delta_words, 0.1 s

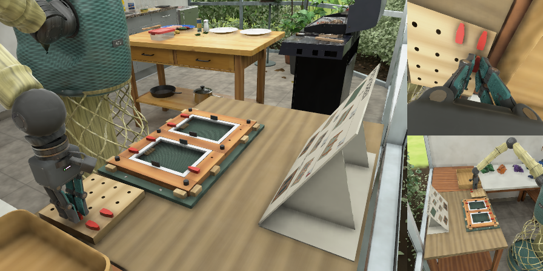R -309 438 498, -1 100 0, -48 0 -88, 13. Base. Camera 493, -3 48 88, 100 5 0

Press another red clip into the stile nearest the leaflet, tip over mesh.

R right 6 up 21 away 6 ccw 3 close 13 B500500500
